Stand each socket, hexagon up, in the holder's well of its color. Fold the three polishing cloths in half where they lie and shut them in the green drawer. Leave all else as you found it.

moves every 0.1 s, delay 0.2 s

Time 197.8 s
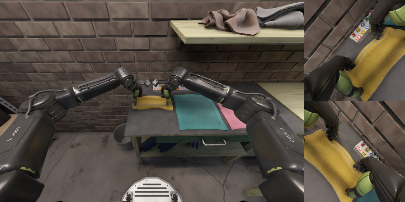C545 R522612363504599484476517596070t515504625i521589625m504589625r487590622l472592608e589567303 L479613362496599484477483404071t515496624i521411625m504410626r487410622l472408608e412564301 E500545

R500500498501500500500 L500500498501500500500
R500500498502500501500 L500501498502500500500m501502499
R501501498503500501500 L500501497503500499500i500501500
R501501497504500501500t500498499i500501500m500502500r500502500l500501500 L500501497504500499500t500502500i500499500m501500499r500498500l500499500
R501501497504500501500m500503500 L500501497504500499500i500498500m500499500l500498499
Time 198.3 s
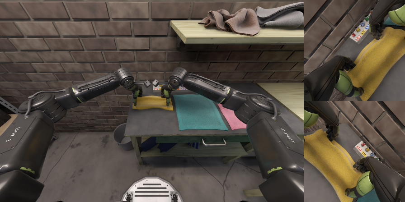C545 R522613363504599485476515596070t515504625i521589625m504589625r487590622l472592608e590567302 L479613362496599485477485404069t515496624i521412625m504411626r487410622l472408608e412565300 E500545

R501501496503500501500t500498500i500502500m501504500l500502499 L499501497503500499500m500498500l500499500
R501500497502500500500t500498500i500503500m500505500r500502500l500503499 L499500497502500499500t500503500i500496500m500496500r500497500l500498499
R500500497m500503501r500501500l500502499 L500500497t500501500r500499500
R500500497t500497500i500504500m500506500r500503500l500505498 L500500497t500504500i500494500m500493500r500496500l500496498
